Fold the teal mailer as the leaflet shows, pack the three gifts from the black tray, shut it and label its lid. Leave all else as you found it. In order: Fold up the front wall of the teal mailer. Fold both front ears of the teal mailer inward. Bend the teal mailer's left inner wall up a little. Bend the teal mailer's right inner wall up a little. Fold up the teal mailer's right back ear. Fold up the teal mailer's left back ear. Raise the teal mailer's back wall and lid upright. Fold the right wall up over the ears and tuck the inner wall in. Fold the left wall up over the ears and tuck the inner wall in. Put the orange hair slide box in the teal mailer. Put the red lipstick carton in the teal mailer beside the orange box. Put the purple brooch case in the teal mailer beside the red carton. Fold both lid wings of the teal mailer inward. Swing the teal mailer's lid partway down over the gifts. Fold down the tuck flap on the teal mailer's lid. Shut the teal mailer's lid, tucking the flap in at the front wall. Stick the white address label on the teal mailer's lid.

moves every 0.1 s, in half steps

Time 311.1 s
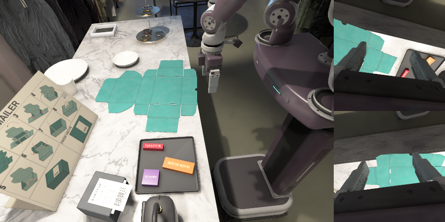C547 R542614466500600500507500400094e579501446 L527619394500600500508500400094e566510368

R503498499 L503498499
R503492499 L503494499
R501480498e500482500 L501480498e500482500
R501464496e498464499 L501464498e500464500
R503450497e503454499 L503450499e503452499
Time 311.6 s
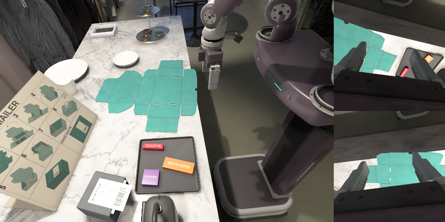C547 R542610466500600500507500400094e580498446 L527615394500600500508500400094e566507368

R503446499e508454496 L503448497e505452497
R503448499e505454497 L503448497e503454497
R503454497e500456500 L503454499e501456498
R503458499e497458501 L501458498e500458500
R501466498e492460504 L501466498e495462503
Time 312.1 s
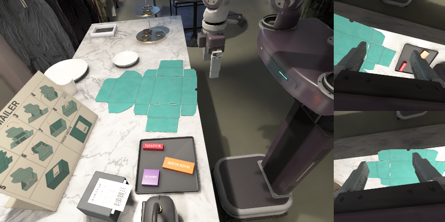C547 R542597466500600500507500400094e581486446 L527602394500600500508500400094e567495368

R501482498e490472505 L501480498e492474504
L503494499
hold
hold
hold
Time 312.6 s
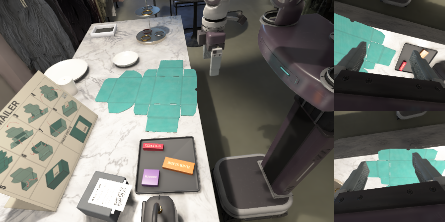C547 R542596466501600500507500400094e579483446 L527601394501600500508500400094e566492368

hold
B503494496
B508483489
B513469480
B518457472
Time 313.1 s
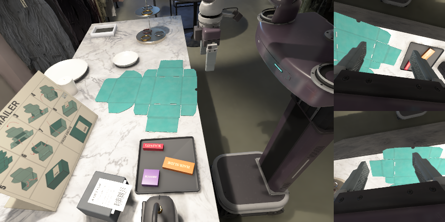C547 R542595475500600501503501400094e578483454 L524600404500600501504501400094e562492376

B521448467
B523444465
B522446466
B520453470
B516463476
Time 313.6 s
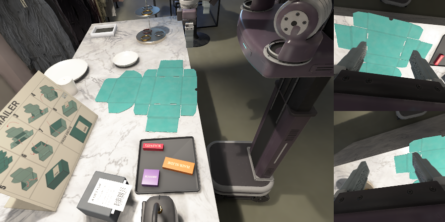C547 R539596513501600499492499400094e573483484 L512601444501600499492499400094e548492409

B510477484
hold
hold
hold
hold
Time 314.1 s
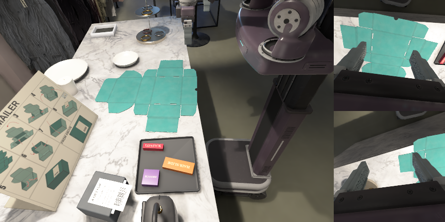C547 R540595515500600500490500401094e573482490 L512600447500600500490500400094e546491416

hold
hold
hold
hold
hold
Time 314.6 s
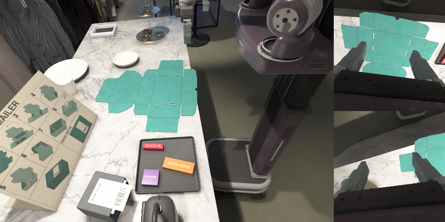C547 R539596517501600499490500401094e572483491 L512601449501600499490500400094e545492416

hold
R499500496 L500500494
R492508485 L493508483
R481516468 L483518463
R466528444 L468530432
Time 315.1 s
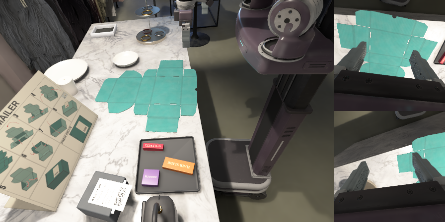C547 R538598514501600500490500401094e570483491 L510602445500600500490500400094e544492415

R452538423 L455542405
R444546408 L448548388
R440550402 L445552385499500502500
R438552400 L448550388
R440552402 L454546398
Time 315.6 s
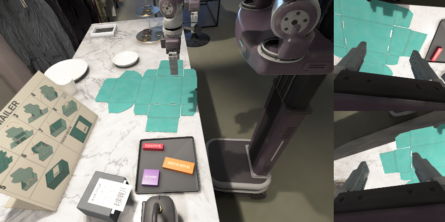C547 R521611489501600501490501401094e553490486 L496616416501600501490501400094e530498405

R444548408 L465534421
R450542416 L478522446
R463532435 L490510472
R476522456
R490510480
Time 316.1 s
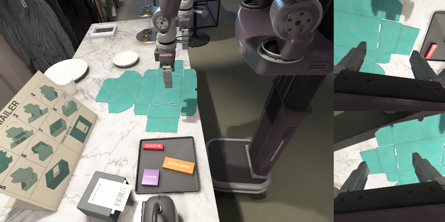C547 R511620473501600501490501401094e539499475 L491621406500600500490500400094e524502398

R498502493
hold
R502498501499500502500
hold
hold
hold
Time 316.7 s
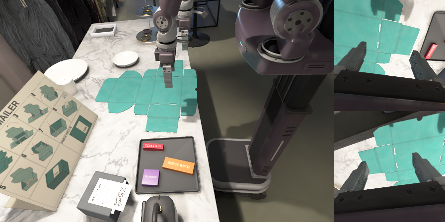C547 R511620472500600500490500401094e539499475 L491620406500600500490500400094e524502399

hold
L504498501
R504498499 L504496501
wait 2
R502498501
hold
R506506496500500500490 L499504504500494500500
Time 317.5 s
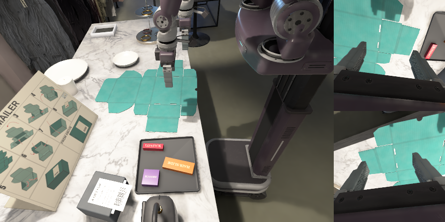C547 R511620472500600500490500401094e539499475 L491620407500600500490500400094e524502399

R513522485 L492512512500484500500
R523544474500500500479 L482526523500468500500
R532564462 L470542534502452501500
R538576456500500500480 L462552544501438503500
R541582452 L456558549499430502500
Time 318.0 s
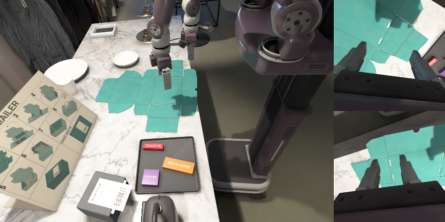C547 R518635464501600501490501401044e533508468 L484630415500600500530500405094e517510404

R544582451499500502479 L455558553500428500500
R544582451 L457560553502428501500
R542580455500500500477 L457560553501428503500
R537574459 L457560553501426503500
R528564467 L455558553501428503500
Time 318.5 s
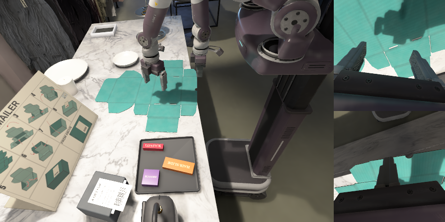C547 R527656452501600501490501401000e527527453 L472646429501600499583499444094e509530413

R520554479 L458556549501432503500
R513550487 L463550542501440503500
R506550494 L472542533501454503500
R505546497 L482534523501468503500
R503542499 L488532517501476503500
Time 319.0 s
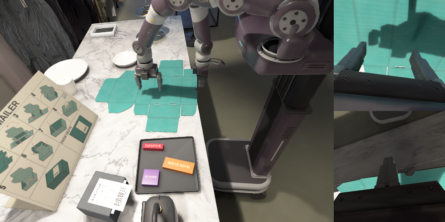C547 R529670450501600500490500401000e525542447 L464658438501600499599499484094e506548418

R500528500 L490530511501484503500
R500514500 L496532507499490502500
L499532504
L501530503
L502522501502500501500
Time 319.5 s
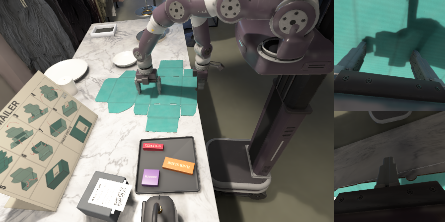C547 R529673450500600500490500401000e525546447 L462666439500600499600500490094e505558420

hold
L503512499
hold
hold
hold
R493498502
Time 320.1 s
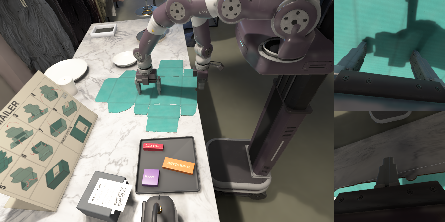C547 R529673450500600500490500401000e525546447 L462666439500600500600500490094e505558419

R487496502
R485496501499500502500 L503514499
R485496501
R489486501
R490472499
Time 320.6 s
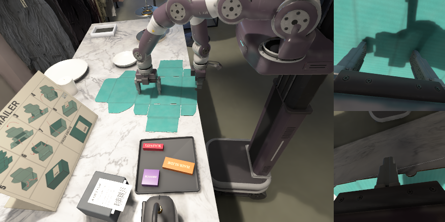C547 R527672450500600500490500401000e524545449 L462666439500600500600500490094e505559419

R487464500
R485462499
R481462500
R475460498
R466458499
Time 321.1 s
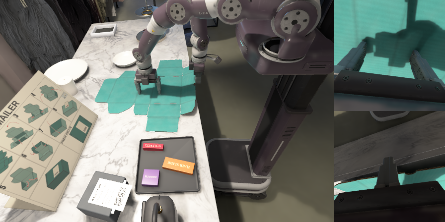C547 R524662451500600500490500401000e525535451 L462666439500600500600500491094e505559419

R458456501
R447460501
R440468503
R436480504
R433490505
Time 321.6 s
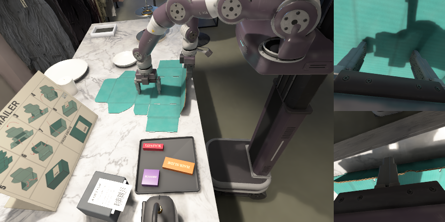C547 R512654452500600500490500401000e524528456 L462666439500600500600500491094e505559419

R437500507
R443510506
R450518505
R461518502
R496502501
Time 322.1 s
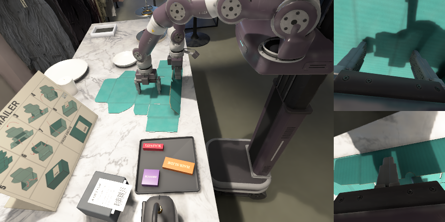C547 R499656453500600500490500401000e519533459 L462666439500600500600500491094e505558419

R526482498
R548472495
R557472494 L504510499
R554464495 L504492499
R547456497500502500510 L507470498
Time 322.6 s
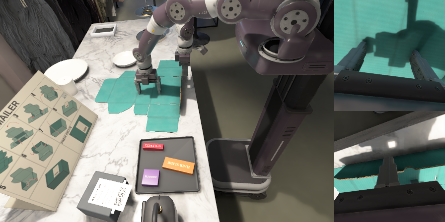C547 R509650452499600500490500401000e525525457 L462666439501600500600499491094e505558419

R536454506500512500507 L514436490
R525462519501528498506 L529416476499500502491
R514476534501548498500 L552428452
R504488546500562500512 L574450430500500500485
R500494552500570500500 L586466419
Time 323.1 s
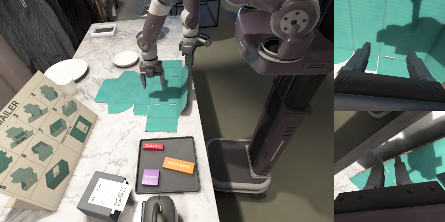C547 R514642458499600500459500409026e529516462 L472650430499600500600501490078e508535415

R498494556500576500510 L589470416499500497492
R498494558500578500500 L590472414
R498494558500576500511 L591472414499500497493
R500494557500576500500 L588472418
R500494557500576500510 L582474424
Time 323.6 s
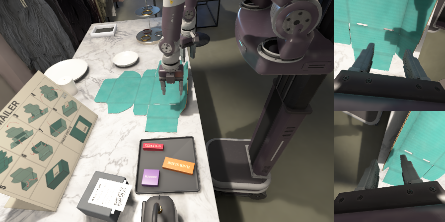C547 R513641473500600500410499456047e528515474 L495643409499600500600501490063e514518403

R499496554500574500500e499500527 L564480441e507470465
R498496550502566501503 L545486460
R498496539500550500500 L524494478
R499498527500534500500 L509498492498500499497
R500498513502518501500 L503498499
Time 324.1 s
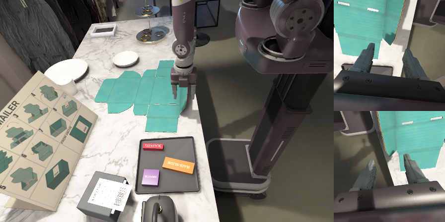C547 R513640484500600500400500508060e528514483 L504640399500600500600500490060e515514397

R503498505 L503498499500500500500
hold
R503498499
hold
hold
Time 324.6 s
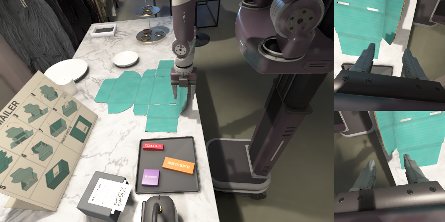C547 R513640485500600501401500510060e528514483 L504640399500600500600500490060e516514397

hold
R500514500 L500514500
R498530499498500499500 L498530499
R496548499 L496548499
R492558497498498499500 L496558501
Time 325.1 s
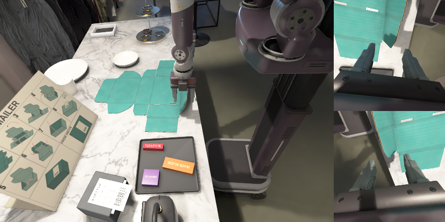C547 R512646485500600500401500510060e525520484 L504646399500600500600500490060e513519398

R494552498 L496552499
R496538499499498502476 L498536499500498500476
R492518499499500502500 L491516501
R483506501499500502460 L483506501499500502470
R479500501 L479500501
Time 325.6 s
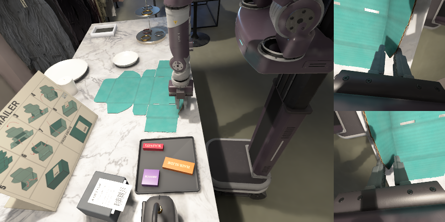C547 R509655485500600499400500509012e521529484 L501654399500600500600500491012e509528398

R480500502500500500500 L479502501
R487500502 Le482502503
R496500501 Le482498503
Le487498502
R504498499500500500488 L504498499500500500488
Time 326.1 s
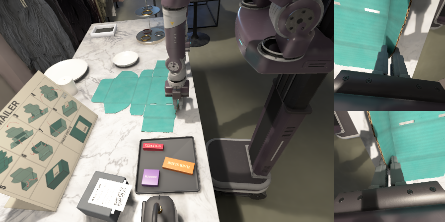C547 R506655485500600499400500509012e520529484 L498655400500600500600500491012e509529398

hold
hold
hold
hold
hold
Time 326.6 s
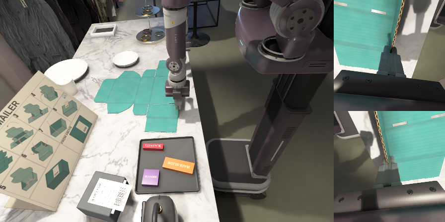C547 R506655485500600499400500509002e520529484 L498655400500600500600500491002e509529398

hold
L500498500500502500500
L495498503500510500500
L491498503500524500500
L481498506500542500500
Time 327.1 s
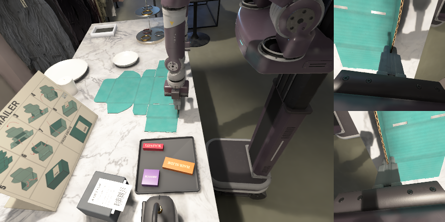C547 R506655485500600499400500509002e521529484 L497655400500600500598500483002e508529398

L473498510500554500500
R503500499 L475498513500552500500
L479498512500546500500
L480498515500544500500
R503500499500498500500 L482498515499546502500
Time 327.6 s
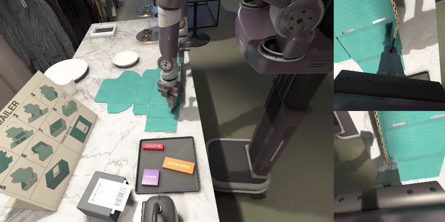C547 R506655485500600499400500509002e520529484 L490655402501600500582499442002e507530399

R497500497500488500500 L484498516499544502500
R491500497500476500500 L486498518500542500500
R480500496500460500500 L487500519500544500500
R472500495502446501500 L489500522500544500500
R473500491502446501500 L489498522499542502500
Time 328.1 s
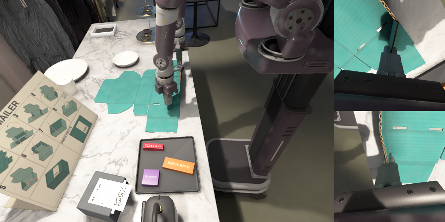C547 R502655485501600499402501482002e520530484 L486655407501600500552499414002e507531402

R476500490500454500500 L491498522499542502500
R478500489500456500500 L492498523500542500500
R478500489501456503500 L494498525499542502500
R481500487501456503500 L496498524501542503500
R482500486499458502500 L498498525501542503500
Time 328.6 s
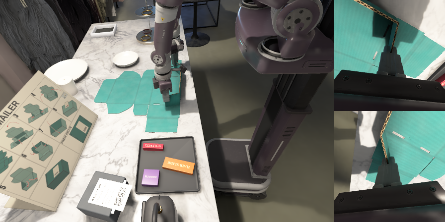C547 R496655482501600500417500444002e518531482 L484655413500600500515500401002e507532406

R482500484500456500500 L500498525500544500500
R483500482500456500500 L500498525500544500500
R485500480502458501500 L503498524499542502500
R488500479501458503500 L505498523499542502500
R490500478499456502500 L507496523500542500500
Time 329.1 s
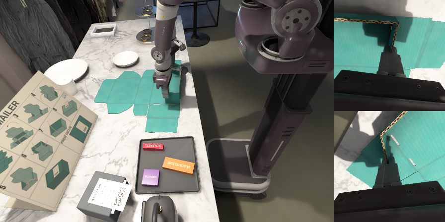C547 R492655479501600500443501418002e517532478 L484655418500600500479500402002e508532410

R490500478500456500500 L509496524500542500500
R493500477500458500500 L511498523500542500500
R493500477499458502500 L512498521502542501500
R496500475499456502500 L515498520502542501500
R498500474500456500500 L517498520500542500500
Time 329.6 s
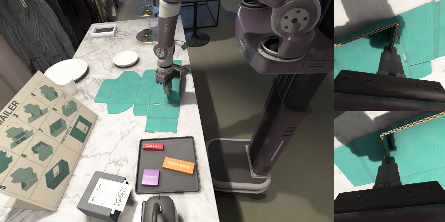C547 R489655472501600500483500401002e517533474 L487655424500600500439500420002e510532414

R500500475502456501500 L517498518500542500500
R502500475500458500500 L518498516500542500500
R504500476499458502500 L520498515500542500500
R506500475499456502500 L523498514500544500500
R506500475500456500500 L527498513500550500500
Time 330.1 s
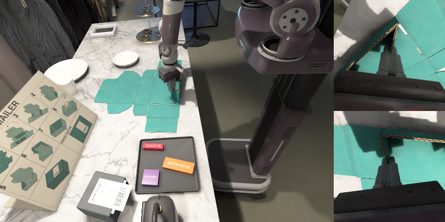C547 R489655467501600500519500402002e517533470 L491655428500600500415500447002e512532418

R508500475500458500500 L529498514500556500500
R510500476500458500500 L524498510500546500500
R514500477500458500500 L519498506498530499500
R514500477500458500500 L511498504498516499500
R513500479499458502500
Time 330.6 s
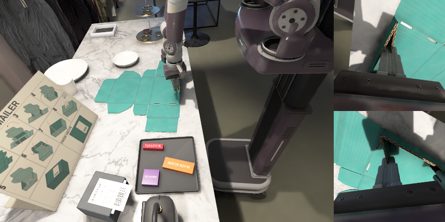C547 R492655461501600501559500419002e518533466 L496655430500600500402500481002e514531420

R513500479499458502500
R516500478500454500500 L503498503500502500500
R520500479500448500500 L498498499500492500500
R521500480499446502500 L492496497500480500500
R520500483499454502500 L482496492500458500500
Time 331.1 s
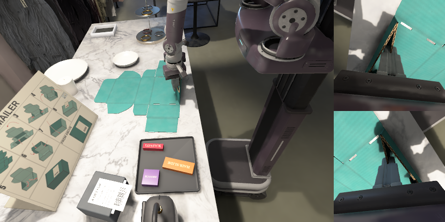C547 R497655457500600501588500452002e520532462 L496655430500600500403500475002e514531420

R515502488500468500500 L473498487500438500500
R509502492500482500500 L468498483500432500500
L470498482500436500500
L476496484500446500500
R503502497499498502500 L482498486500454500500
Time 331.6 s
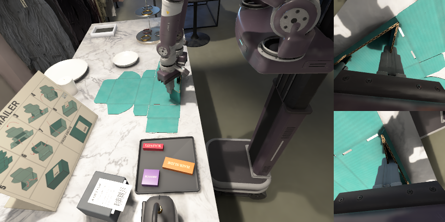C547 R499655456500600501593500464002e521531461 L489655425500600500429500429002e511532415

R498502499499508502500 L481498481500448500500
R492502504499522502500 L481498475500438500500
R482502511499544502500 L485498470500432500500
R471502518499562502500 L492498468500432500500
R467504525499570502500 L496498473498446499500
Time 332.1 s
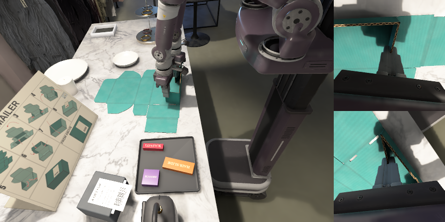C547 R496654457501600501580500441002e520532463 L485655419500600500474500403003e508533410

R472504527499568502500 L494498485500464500500
R482504523499556502500 L496498494499480502500
R487504519499546504500 L499496497
R490504524499550504500
R488504530499560502500
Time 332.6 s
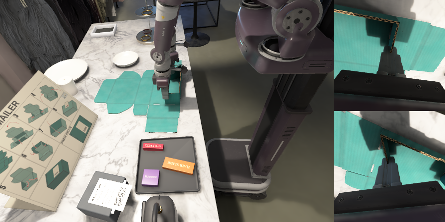C547 R491654463501600500541500409002e518533468 L484655416500600500490500401002e508532408

R491504533499566502500
R495504534501566503500
R497504528501554503500
R498504518501536503528 L501498503501498503528
R499504510501518503500
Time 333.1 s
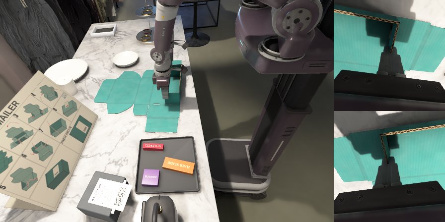C547 R489655470501600500494500400010e517533473 L484655416500600500490500401004e508532408

hold
hold
R503492499 L503496499
R503472499 L503476499
R503450503500500500496 L502450494500500500496
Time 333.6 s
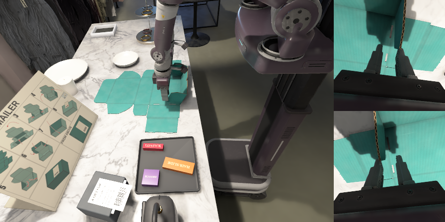C547 R489653471500600500491500400030e518532473 L484653417500600500491500400030e509531408

R508430520 L502428480
R515422543500500500485 L508422456498500499485
R524442580 L511442417
R534472612501500498492 L513472384500500500492
R536488626 L514488370
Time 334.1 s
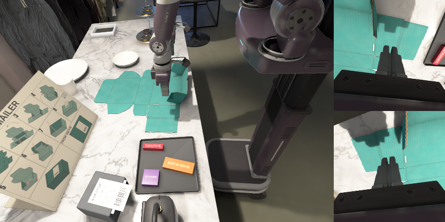C547 R493639486500600500491500400004e524519484 L485638401499600501490500400005e513517396

R536490621501502498495 L512492373498500499495
R530492594 L512492401
R524494567502500501500 L511494430
R514498534 L508496463
hold
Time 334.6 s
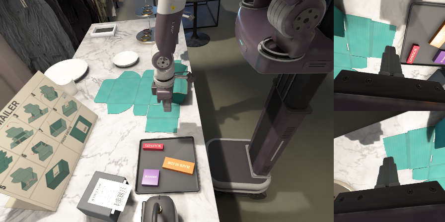C547 R500637507500600499491499400000e528517498 L488637379499600500490500400000e514514380

R501500503
hold
hold
hold
R509500480500490500512 L511500518500510500512
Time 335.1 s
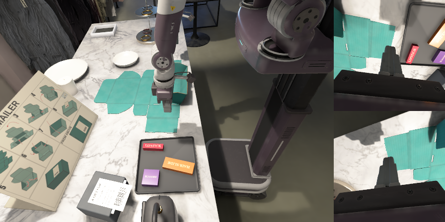C547 R499637508500600500491500400000e528517498 L488637379500600500490500400000e514515381

R515502454500476500540 L522502541500522500540
R521504423500460500500 L536504571501538498500
R529504398500448500530 L547506593501552498531
R534506385500440500500 L553506608500560500500
R535508381500438500525e502498454 L556508611500560500525e510500590
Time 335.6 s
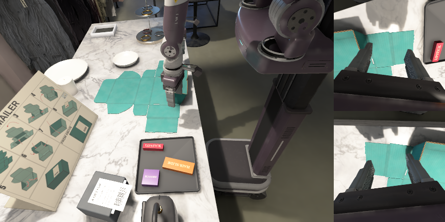C547 R505638487500600501528501404070e528515484 L497638398500600499455499411070e516514395

R534512389500444500500e499504422 L552512604503556499500e505500554
R529520404500452500500 L546520589503548499500
R519540437498468499500 L529542558500532500500
R508558471498486499500 L511556529500514500500
R499564489498496499500 L501562511502504501500
